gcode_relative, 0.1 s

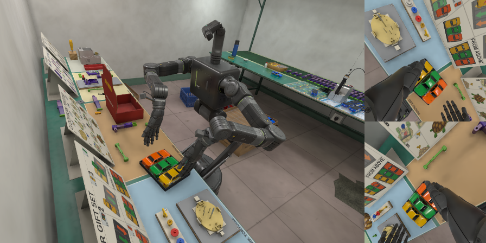R 501 250 153, -1 90 -43, 40 -39 -83, 29, tips 56 104 74, 27 143 97, 4 153 102, -18 144 98, -40 121 87. L 477 373 159, 34 -83 -44, -22 -52 82, 30, tips 55 -104 75, 27 -144 97, 4 -153 102, -18 -145 97, -40 -121 88. Base. Camera 847 877 720, -50 -68 -54, -84 52 12

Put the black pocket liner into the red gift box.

T1 G91 G1 X-0.7 Y3.5 Z-11.6 A0.0 B0.0 C0.0 S28.9
T2 G91 G1 X1.6 Y-1.8 Z-11.9 A0.0 B0.0 C0.0 S30.0
